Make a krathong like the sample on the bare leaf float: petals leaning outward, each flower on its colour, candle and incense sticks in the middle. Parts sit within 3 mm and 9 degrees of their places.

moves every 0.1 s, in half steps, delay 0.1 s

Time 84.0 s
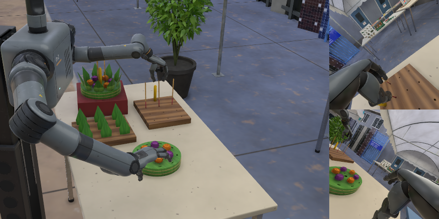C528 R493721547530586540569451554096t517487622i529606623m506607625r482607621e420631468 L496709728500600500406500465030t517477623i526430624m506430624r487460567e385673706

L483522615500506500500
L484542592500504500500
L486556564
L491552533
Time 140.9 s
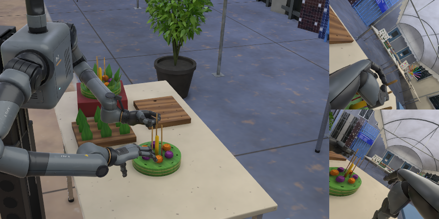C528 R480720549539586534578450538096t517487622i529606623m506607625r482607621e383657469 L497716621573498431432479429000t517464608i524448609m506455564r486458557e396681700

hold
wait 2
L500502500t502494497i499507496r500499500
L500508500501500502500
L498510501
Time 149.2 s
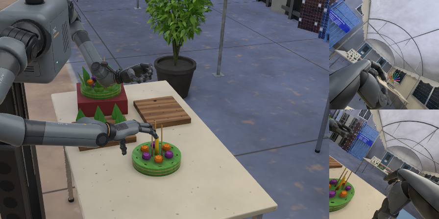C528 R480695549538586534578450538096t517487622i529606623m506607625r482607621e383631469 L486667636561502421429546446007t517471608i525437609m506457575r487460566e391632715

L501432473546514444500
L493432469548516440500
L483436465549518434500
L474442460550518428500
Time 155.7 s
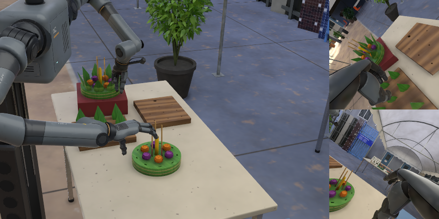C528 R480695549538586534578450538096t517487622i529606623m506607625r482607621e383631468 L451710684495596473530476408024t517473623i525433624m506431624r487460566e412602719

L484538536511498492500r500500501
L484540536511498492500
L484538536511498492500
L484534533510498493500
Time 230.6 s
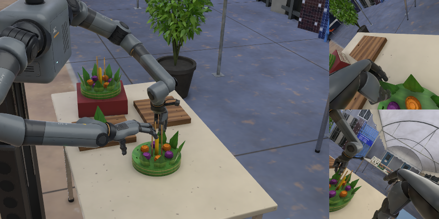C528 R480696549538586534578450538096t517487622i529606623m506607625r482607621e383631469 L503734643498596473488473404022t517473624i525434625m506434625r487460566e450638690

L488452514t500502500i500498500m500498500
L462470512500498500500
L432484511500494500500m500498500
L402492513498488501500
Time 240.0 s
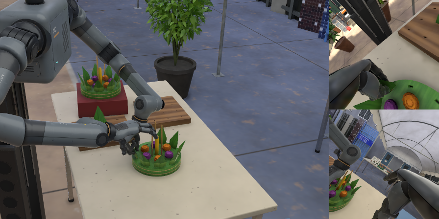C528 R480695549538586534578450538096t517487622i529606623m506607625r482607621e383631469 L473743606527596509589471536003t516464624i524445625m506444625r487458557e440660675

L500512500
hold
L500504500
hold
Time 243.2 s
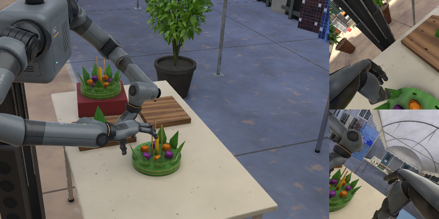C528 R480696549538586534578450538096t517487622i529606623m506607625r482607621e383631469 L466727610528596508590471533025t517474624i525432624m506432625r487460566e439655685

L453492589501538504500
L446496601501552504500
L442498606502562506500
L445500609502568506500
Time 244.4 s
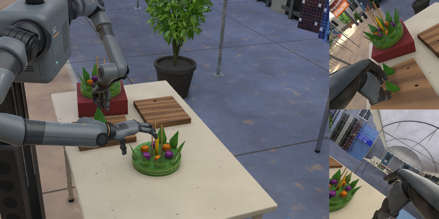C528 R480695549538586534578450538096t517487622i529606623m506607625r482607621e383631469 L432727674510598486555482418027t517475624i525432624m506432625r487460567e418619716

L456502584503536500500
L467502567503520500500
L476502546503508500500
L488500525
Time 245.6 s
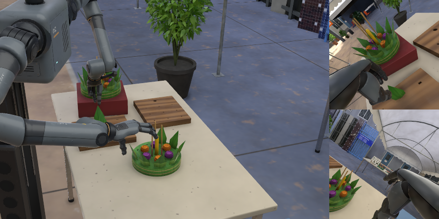C528 R480695549539586534578450538096t517487622i529606623m506607625r482607621e383631469 L423731692505599486534485407027t517475624i525432624m506432625r487460567e410608719

L503562491
L503566491
L501556492
L501538494
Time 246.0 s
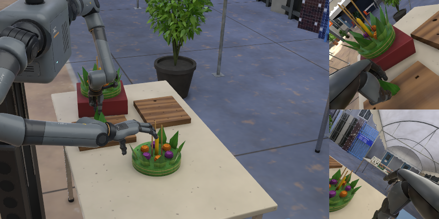C528 R480695549538586534578450538096t517487622i529606623m506607625r482607621e383631469 L424745690505599486534485407027t517475624i525432624m506432625r487460567e413622717

L502520496
L500508497
hold
hold
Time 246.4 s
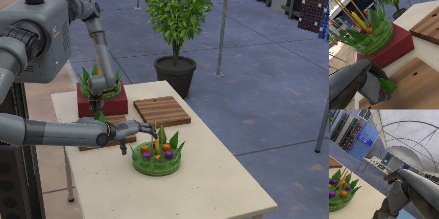C528 R480696549538586534578450538096t517487622i529606623m506607625r482607621e383631469 L424747690505599486534485407027t517475624i525432624m506432625r487460567e413624716

Lt500494500i500504500m500505500
hold
Lt500494500i500504500m500505500
Lt500495500i500504500m500506500
Lt500495500i500504500m500505500
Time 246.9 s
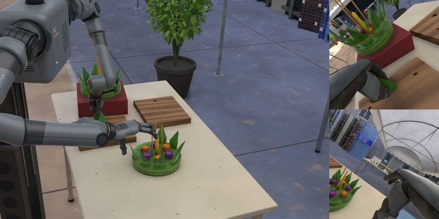C528 R480695549538586534578450538096t517487622i529606623m506607625r482607621e383631469 L424747690505599486534485407016t517469624i525436624m506437625r487460567e413624716

Lt500495500i500504500m500506500
Lt500500499i500504500m500506499
Li500504500m500506499
Li500505500m500501499
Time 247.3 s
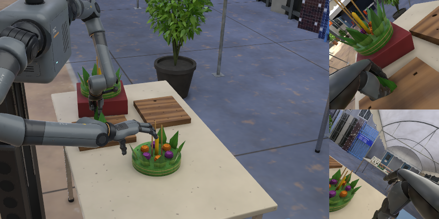C528 R480696549538586534578450538096t517487622i529606623m506607625r482607621e383631469 L424747690505599486534485407008t517467624i525441625m506444625r487460567e413624716

Lt500499500i500505500m500499500
Lt500499500i500505500
Lt500497499i500501499m500501499
Lt501489497i500504498m500505498r500499498
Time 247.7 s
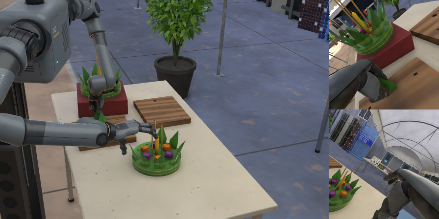C528 R480695549538586534578450538096t517487622i529606623m506607625r482607621e383631469 L424747690505599486534485407008t517468624i524445625m506444625r487460567e413624716

Lt502482494i500507497m500508497r500500497
Lt502482494i499508497m500508497
Lt501486496i499507498m500506498r500500497
Lm500506497r500500497
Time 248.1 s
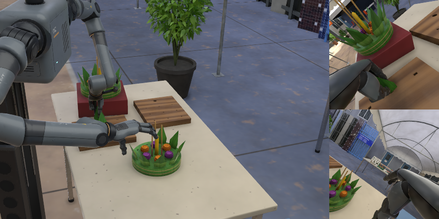C528 R480696549538586534578450538096t517487622i529606623m506607625r482607621e383631469 L424747690505599486534485407004t517466623i524445624m506446624r487460564e413624716

Lr500500497
Lr500500497
L501494502
L501482502r500499497
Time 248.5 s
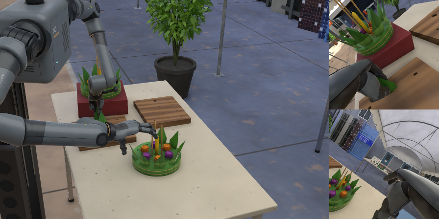C528 R480696549538586534578450538096t517487622i529606623m506607625r482607621e383631469 L424747690505599486534485407004t517466623i524445625m506446624r487460560e413624717

L501466502
L498454501
L507450500r500499499
L524452496t502485495i499508497
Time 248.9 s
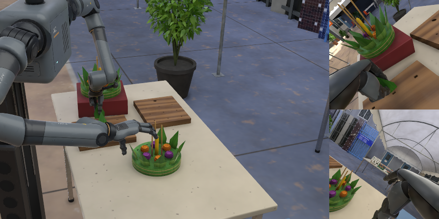C528 R480696549538586534578450538096t517487622i529606623m506607625r482607621e383631469 L424739690505599486534485407004t517466623i524445625m506446624r487459558e412616718

L549460483500498500500t502483494i499509496m500507496r500499499
L579470469t502485495i499507497m500506497r500499499
L598478456501496502500t502483494i499508497m500507497
L604484447503494500500t502485495i499507497m500506497
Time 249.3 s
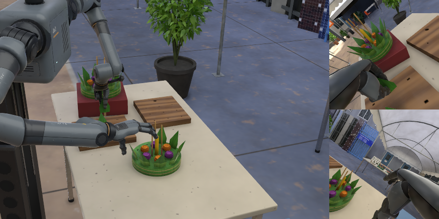C528 R480695549539586534578450538096t517487622i529606623m506607625r482607621e383631469 L436731685506599487535486407004t517466623i524445624m506446624r486457556e417616717

L602490436503494500500
L597492430503494500500t502484494i499508497m500507497
L594496425502494499500t502486495i499507497m500506497
L590498420502494499500t502484494i499508497m500507497
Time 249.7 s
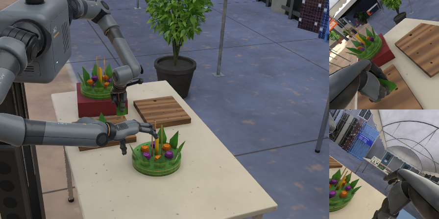C528 R480695549539586534578450538096t517487622i529606623m506607625r482607621e383631469 L458729671505599489539488409004t517466623i524445624m506446624r486457556e429628710

L586500413502494499500t502482493i499509496m500508496
L580504408502494499500t502481493i499510496
L570508407502494499500
L561510409
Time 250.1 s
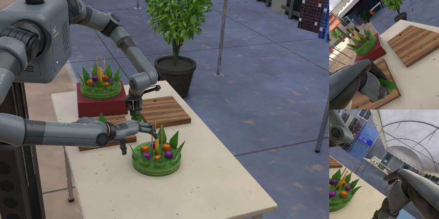C528 R480696549538586534578450538096t517487622i529606623m506607625r482607621e383631469 L476729652506599490544489411003t517466623i524445624m506446624r486457556e443640695

L545514422
L528520446
L514524471499498498500
L505526489t502484494i499508497m500507497
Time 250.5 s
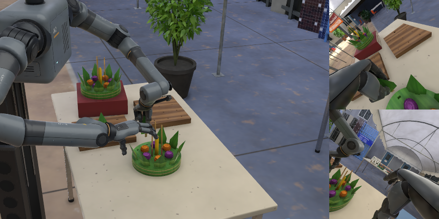C528 R480696549538586534578450538096t517487622i529606623m506607625r482607621e383631469 L485733637506599491545489411003t517466623i524445624m506446624r486457556e450645683

L500522500t501487496i499506498m500505498
hold
L500502500
hold
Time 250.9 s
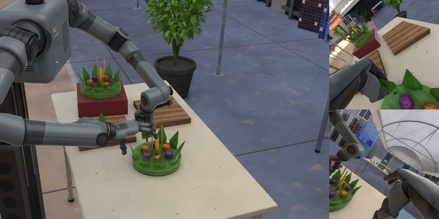C528 R480695549538586534578450538096t517487622i529606623m506607625r482607621e383631469 L485737637507599491545489412004t517466623i524445624m506446624r486457556e450647681

hold
L498502501497500500500
L498508501492498496500
L498510501489498495500
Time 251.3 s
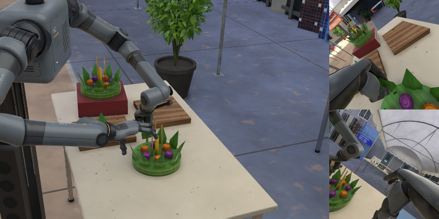C528 R480696549538586534578450538096t517487622i529606623m506607625r482607621e383631469 L485737637507599489545487412004t517466623i524445624m506446624r486457556e449647682

L497510500491498497500
L499510498
L500510500
L500510500
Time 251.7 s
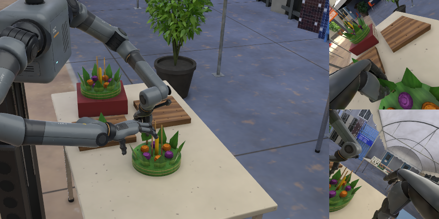C528 R480695549539586534578450538096t517487622i529606623m506607625r482607621e383631469 L485739637509598484546481413004t517466623i524445624m506446624r486457556e448647683

L500512500
L500512500
L500510500
L498510501
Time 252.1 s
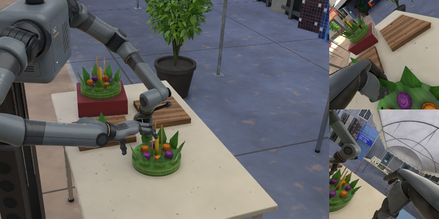C528 R480696549538586534578450538096t517487622i529606623m506607625r482607621e383631469 L485742637509598484546482413004t517466623i524445624m506446624r486457556e448648682

L498510501
L500510500
L500512500
hold
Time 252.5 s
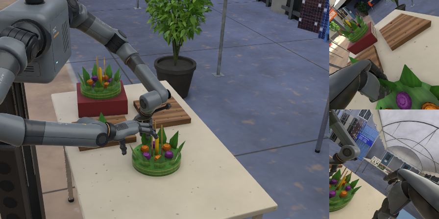C528 R480696549538586534578450538096t517487622i529606623m506607625r482607621e383631469 L485744637509598484546482413004t517466623i524445624m506446624r486457556e447649681

L498504501
hold
hold
Lt502484495i499508497m500507497
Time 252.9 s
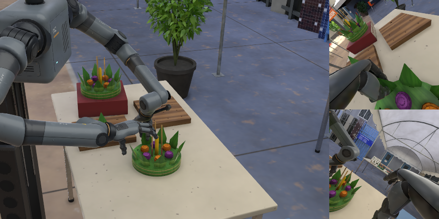C528 R480695549538586534578450538096t517487622i529606623m506607625r482607621e383631469 L485745637509598484546481413004t517466623i524445624m506446624r486457556e447649681

Lt501492498i500504499m500503499
Lt499500500i500499500m500499500
Lt500501500
Lt500501500i500498500m500498500
Lt500502500i500498500m500498500
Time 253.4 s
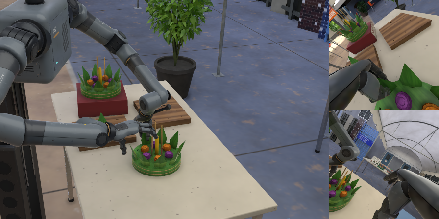C528 R480695549538586534578450538096t517487622i529606623m506607625r482607621e383631469 L485745637509598484546481413007t517468624i524443625m506444624r486457556e447649681

Lt500503500i500497500m500497500
Lt500507500i501492500m500491500r500501504
Lt500505500i501492500r500501505
Lt500502500r500501505
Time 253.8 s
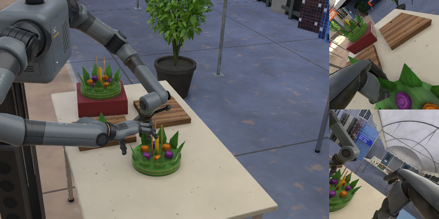C528 R480695549538586534578450538096t517487622i529606623m506607625r482607621e383631469 L485745637509598484546482413020t517473624i525437625m506437624r487458559e447649681

Lm500497500r500501505
L501492502r500501505
L500478503r500501504
L496456508r500501503
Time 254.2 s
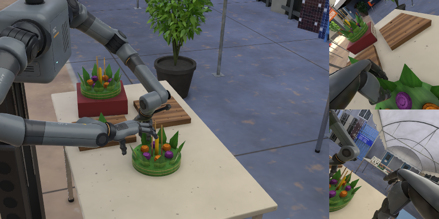C528 R480696549538586534578450538096t517487622i529606623m506607625r482607621e383631469 L485743637509598484546482413023t517473624i525434625m506434624r487459565e447648683

L494432512
L491426516
L489442522
L477464540497500500500t500502500i500498500m500498500
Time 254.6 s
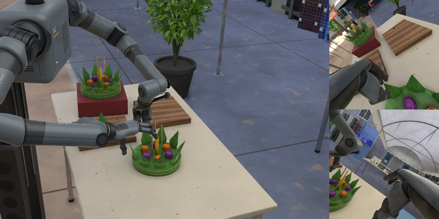C528 R480696549538586534578450538096t517487622i529606623m506607625r482607621e383631469 L483729641510598484546481413023t517473624i525434625m506434624r487460567e446641691

L460482565496502498500
L439492584494506499500
L423498593492508499500
L409500593491508497500
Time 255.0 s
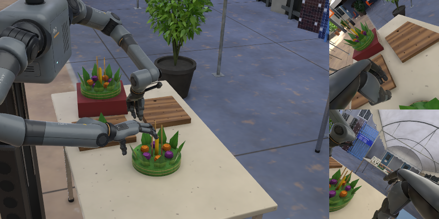C528 R480696549538586534578450538096t517487622i529606623m506607625r482607621e383631469 L471727657511597479543477413026t517475624i525432625m506432624r487460567e434631706

L399504585491510497500
L392506573491510497500
L387506562491508497500
L388506549493508497500
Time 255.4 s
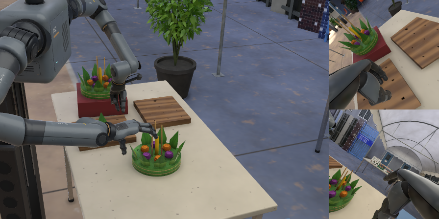C528 R480695549538586534578450538096t517487622i529606623m506607625r482607621e384631469 L448728673512595472536469412026t517475624i525432625m506432624r487460567e417615717

L394506537493506497500
L412506525494504499500
L440504512
L469502505
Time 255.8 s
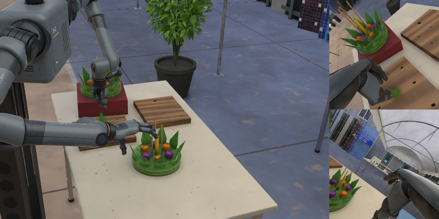C528 R480695549539586534578450538096t517487622i529606623m506607625r482607621e383631469 L429729679512594468532465412026t517475624i525432625m506432624r487460567e409607719

L488500501
hold
hold
hold
L503510498
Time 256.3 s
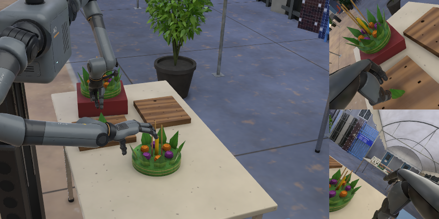C528 R480696549538586534578450538096t517487622i529606623m506607625r482607621e383631469 L428729679512594468532466412026t517475624i525432625m506432624r487460567e409606719

L504522492
L505540487
L506554481
L507562478
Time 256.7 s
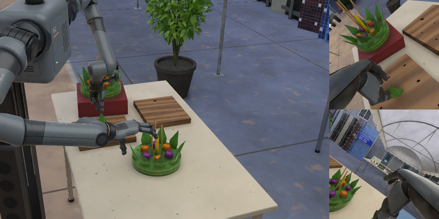C528 R480695549539586534578450538096t517487622i529606623m506607625r482607621e383631469 L429735677512594468532466412026t517475624i525432625m506432624r487460567e411616719

L508560480
L506544484
L502528489
hold
